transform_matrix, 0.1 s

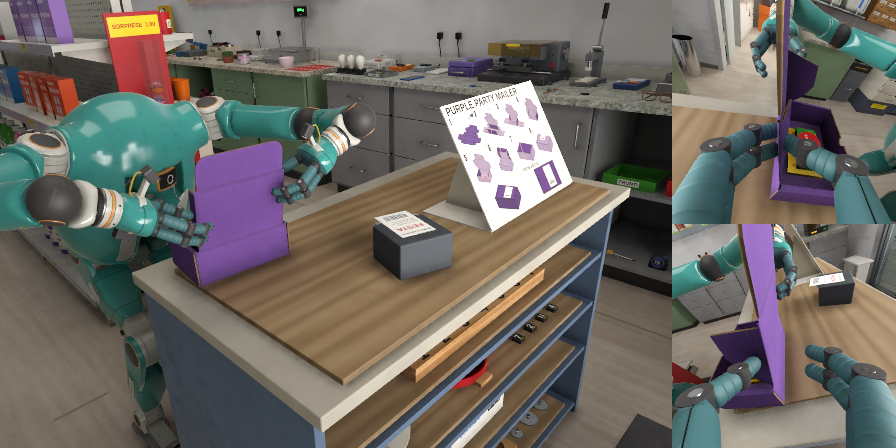R 606 -181 160, 5 88 -47, 97 -16 -20, 48, tips 0 -34 145, 12 31 146, -12 31 146. L 620 1 165, -24 -85 -47, -97 17 19, 0, tips 0 7 139, 12 -11 142, -12 -11 142. Base. Camera 1350 -628 513, -62 68 -41, 75 66 -5
right matrix: 0.250 0.967 0.052 0.606 0.440 -0.161 0.883 -0.181 0.862 -0.198 -0.466 0.160; gripper: 0.048; thumb: 0.000 -0.034 0.145; index: 0.012 0.031 0.146; middle: -0.012 0.031 0.146
left matrix: 0.085 -0.967 -0.239 0.620 -0.498 0.167 -0.851 0.001 0.863 0.192 -0.467 0.165; gripper: 0.000; thumb: 0.000 0.007 0.139; index: 0.012 -0.011 0.142; middle: -0.012 -0.011 0.142
base: 0.000 0.000 0.000

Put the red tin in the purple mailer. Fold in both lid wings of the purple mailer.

right matrix: 0.252 0.966 0.055 0.606 0.439 -0.165 0.883 -0.181 0.863 -0.198 -0.465 0.160; gripper: 0.047; thumb: 0.000 -0.033 0.145; index: 0.012 0.031 0.147; middle: -0.012 0.030 0.146
left matrix: 0.084 -0.967 -0.242 0.620 -0.496 0.170 -0.851 -0.005 0.864 0.192 -0.465 0.165; thumb: 0.000 -0.004 0.135; index: 0.012 0.001 0.139; middle: -0.012 0.000 0.140
